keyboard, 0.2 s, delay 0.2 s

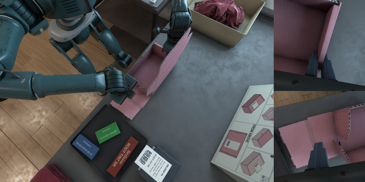R -52 591 215, 12 98 17, 59 -21 78, 0. L 150 605 426, 0 100 0, 60 0 80, 9. Base. Camera 652, -2 93 36, 100 3 0

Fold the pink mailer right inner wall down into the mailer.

R> a23 r12 s30 i5 l4 L> x9
